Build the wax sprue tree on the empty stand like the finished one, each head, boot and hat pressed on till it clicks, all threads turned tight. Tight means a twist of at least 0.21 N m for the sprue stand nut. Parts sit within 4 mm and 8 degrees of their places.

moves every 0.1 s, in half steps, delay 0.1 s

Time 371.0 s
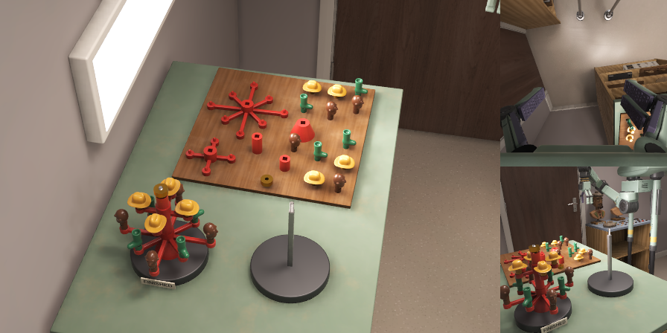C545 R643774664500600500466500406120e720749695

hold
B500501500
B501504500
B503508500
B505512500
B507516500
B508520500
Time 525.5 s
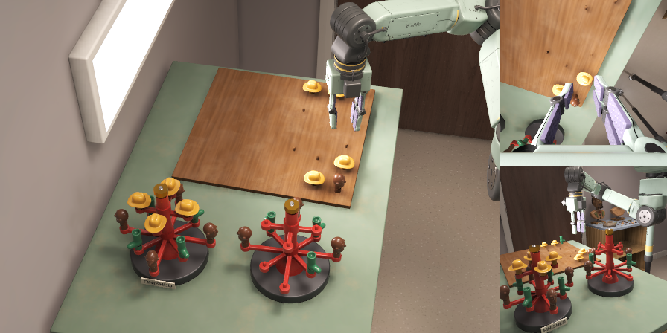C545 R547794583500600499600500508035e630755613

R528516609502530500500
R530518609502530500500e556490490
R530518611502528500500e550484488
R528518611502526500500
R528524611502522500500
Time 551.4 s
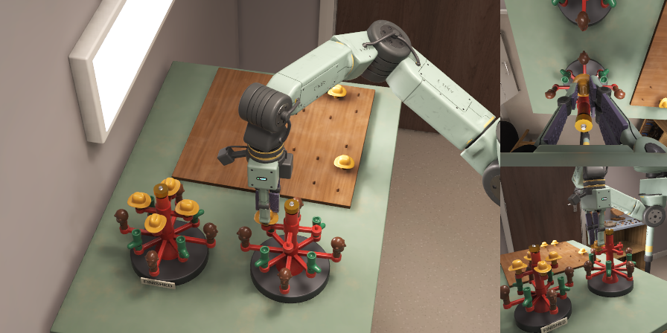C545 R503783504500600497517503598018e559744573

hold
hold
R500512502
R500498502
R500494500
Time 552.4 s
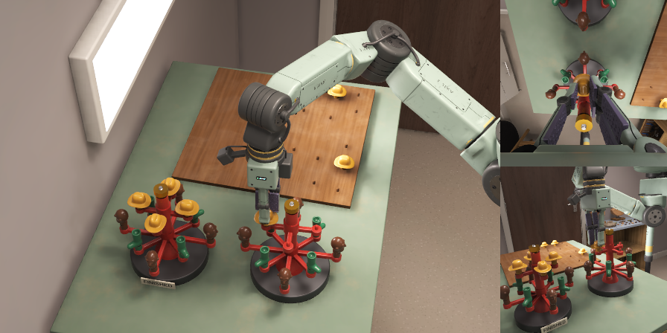C545 R503783505500600497517503598025e560744573

hold
hold
hold
R502496502
R504478510
R505460524
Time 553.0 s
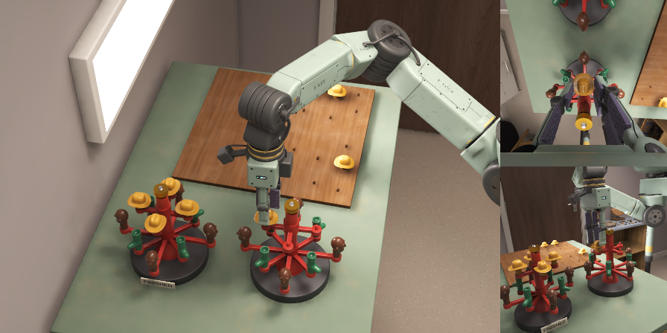C545 R503782505500600497517503599034e560743573

R512460558
R519474593502500500500
R524490611
R524500611
R524510613
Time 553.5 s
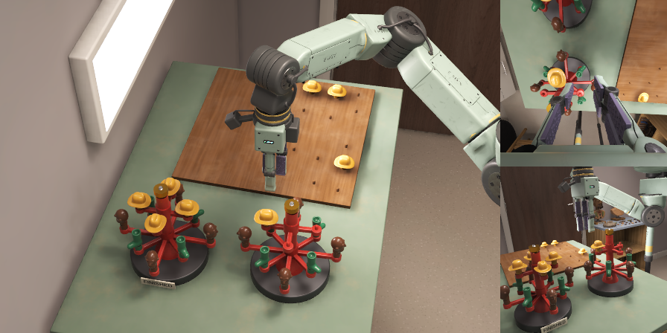C545 R508775525500600497517503599034e572743587

R524514611e556526560
R524516613502500500500e556530558
R524518611
R524520609
R524522609
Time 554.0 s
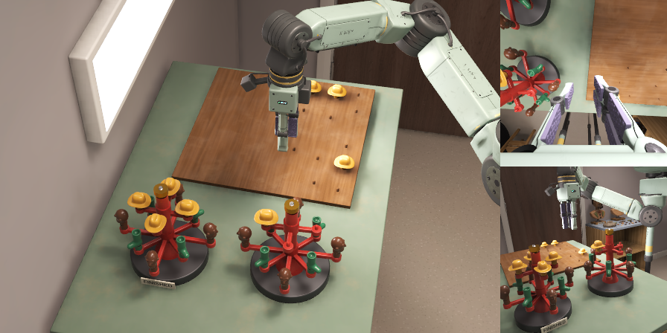C545 R514779554500600498517502599034e588750601

R524524611e563510532
R524526611502500498500e567496524
R524524609
R522526609502500500500
R522530607
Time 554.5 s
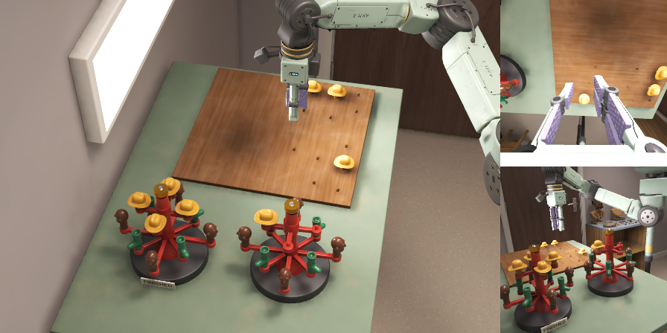C545 R520785583500600498517502599034e604753609

R522530607502500500500e550500512
R524530607e548494508
R524530609
R524536609502500500500
R522538609
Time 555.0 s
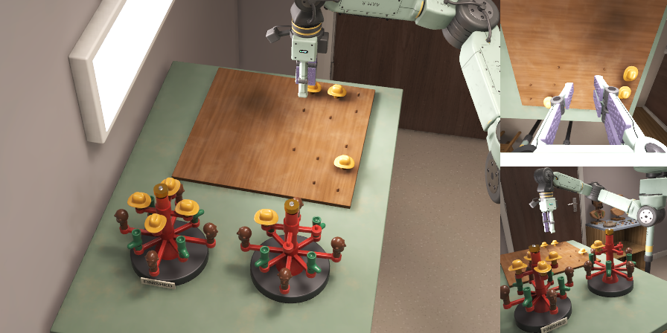C545 R526793612500600499517501599034e614756612

R522540605
R522542599
R517540579
R510536554
R505522526
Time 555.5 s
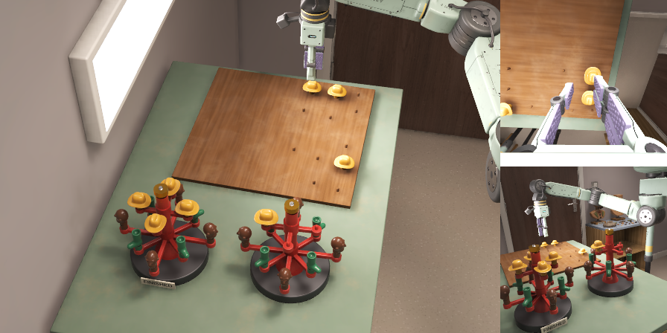C545 R532804636500600499517501599034e617763614

R502508508
R500500500502500500500
hold
R498504500500502500500
R498522500500510500500
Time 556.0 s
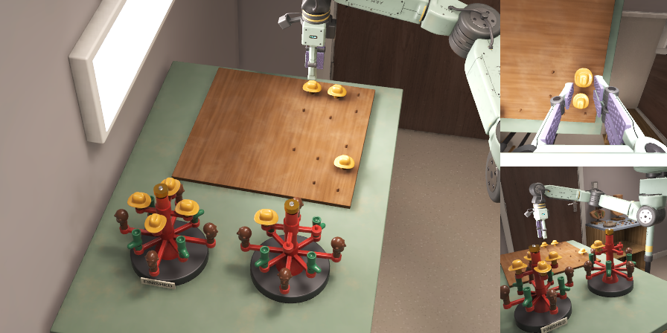C545 R532806639500600500517500599034e617763615

R498542498500518500500
R500548498500514500500
R500540500
R500522500
R500508500
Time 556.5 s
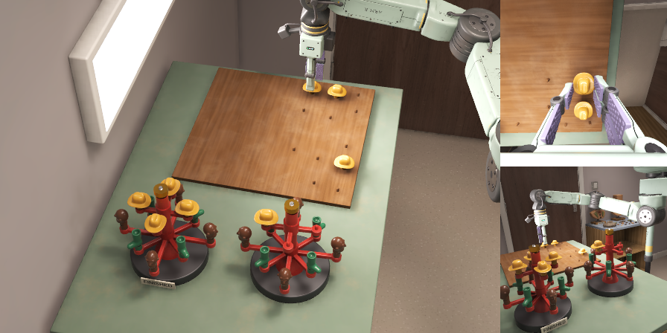C545 R532816638500600500526500597034e618768616

hold
hold
R500500500500500500465
hold
hold
hold
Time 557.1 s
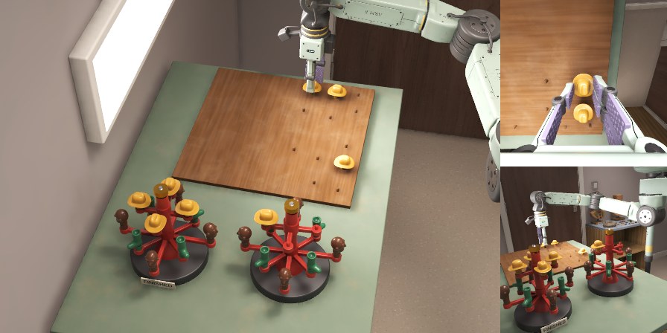C545 R532816638500600500525500597025e618767616

hold
hold
hold
hold
R500498500
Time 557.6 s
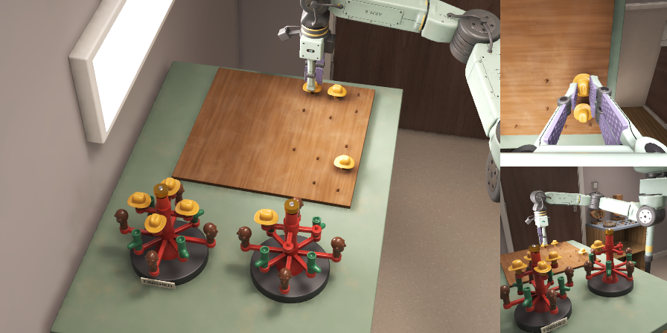C545 R532816638500600500525500597018e618767616

R500478500
R498456494
R495444466500506500500
R492448434500514500500
R488452401500524500500
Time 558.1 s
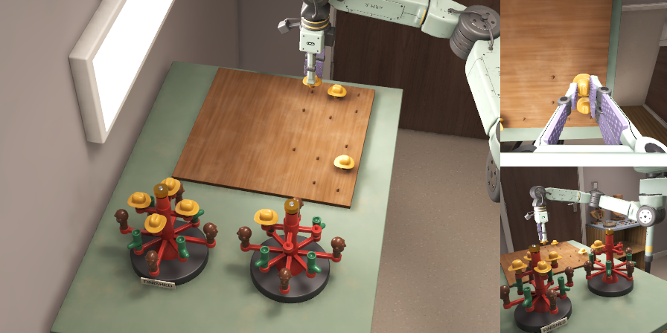C545 R531807634500600500528500596018e618762614

R486456383500534500500
R485460371500542500500
R483462369498546500500
R483464371498548500500
R483466371498550500500
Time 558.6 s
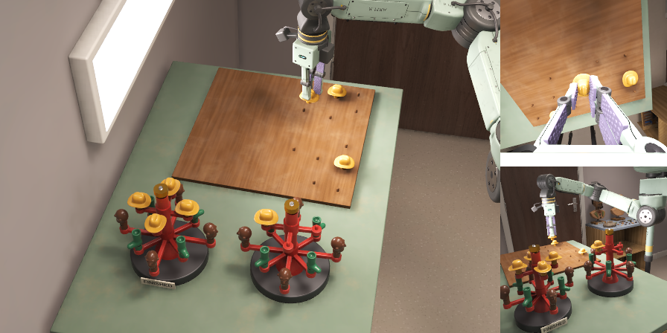C545 R527796603500600501559499581018e615751611

R485468371498552500500
R483468367498554500500e453474478
R483468371498554500500e443486480
R483470369498554500500e433496479
R485472371498552500500e429494475
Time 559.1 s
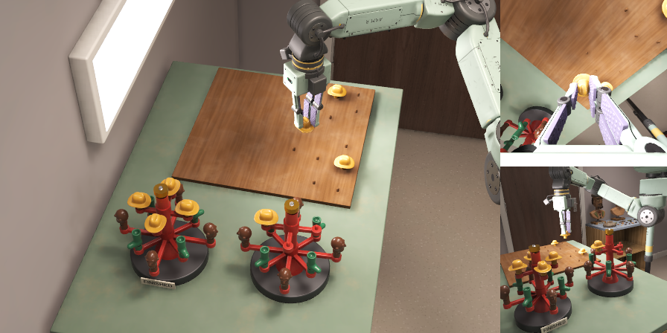C545 R523787568500600501590500544018e602744604

R483474371498552500500e423494467
R483472369498550500500e417494459
R483472369498546500500e420488449
R483474371498540502500e424482441
R484478381500534502500e428488441
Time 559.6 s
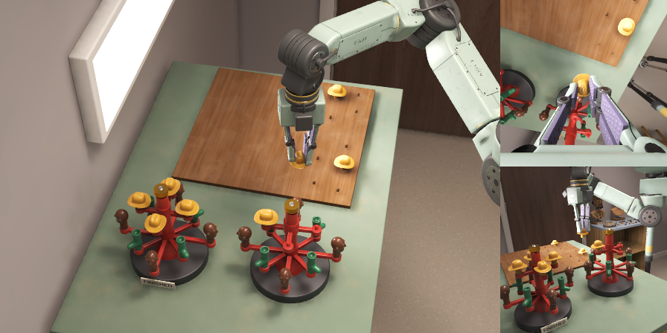C545 R519780534500600500600500501018e581740592

R488484403500524500500e442490448
R491492430498516500500e462488459
R495496464
R498498488
R500500500
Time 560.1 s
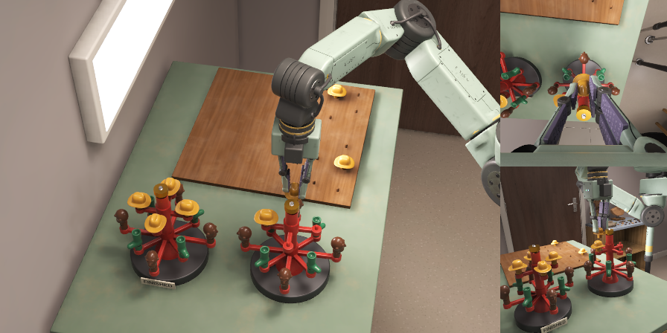C545 R517777515500600500599500485018e572738583

hold
R500502500
R502512500500504504500
R502524500500508506500
R502522500500508504500
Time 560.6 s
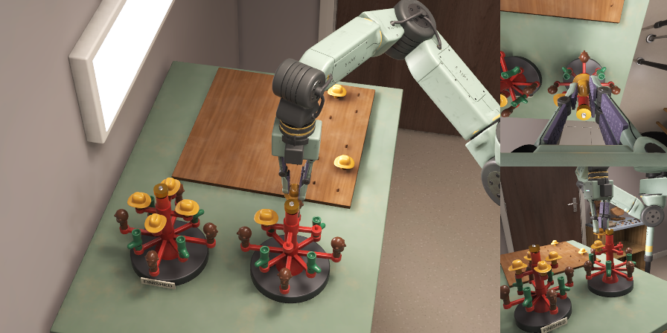C545 R517779515498600500599502484018e573738584

R500516500
R500512500
R500512500
hold
hold
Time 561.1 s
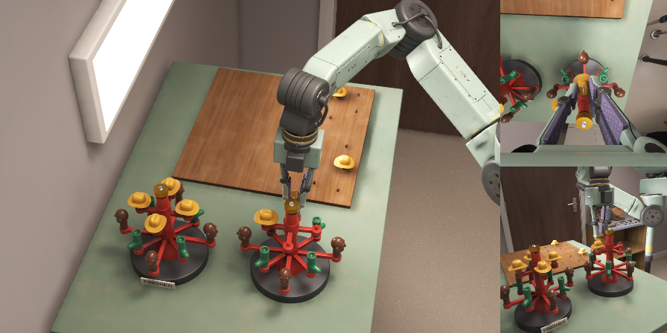C545 R517783514497600500598503481018e573739585

hold
R500508500
R500514500
R500520500
R500528500
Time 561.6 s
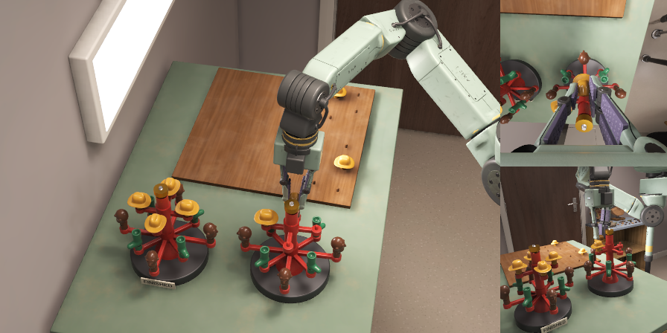C545 R517783514496600499598504481018e573740585

R500530500
R500528500
R500514500
R500500500
R500496500
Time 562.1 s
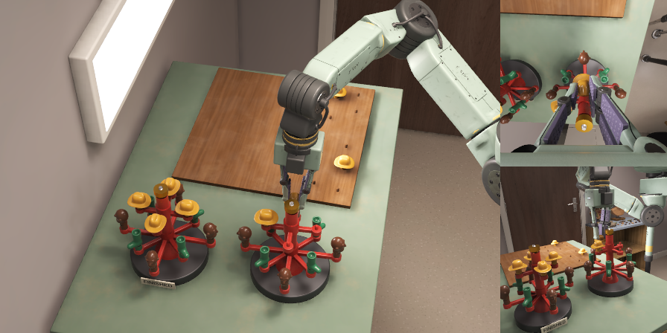C545 R517783514497600499598503481018e573739585

hold
hold
R500496500500500500516
hold
hold
hold
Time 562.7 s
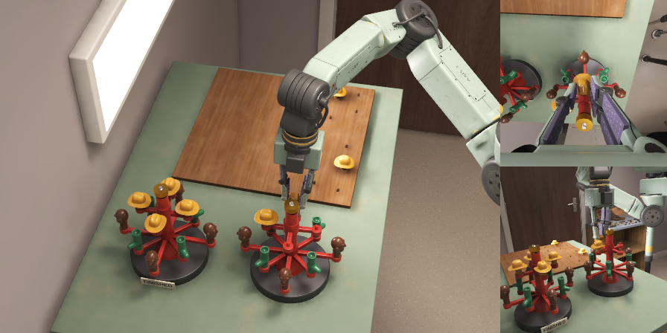C545 R517783514496600499598503481030e573739585

hold
hold
R504492506500498500500
R505480520500496500500
R512478548500490500500e523510527
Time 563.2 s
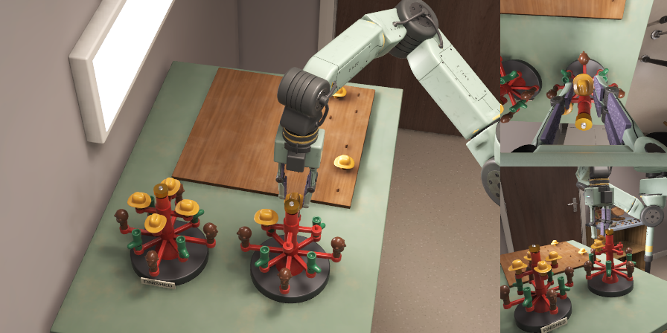C545 R518781516497600500598503482034e575739586

R521488583500480498500e540526550
R526502609500470498500e556540566
R530510619500464498500e564548568
R532516621502458500500e566554564
R532520621502452498500e574542555
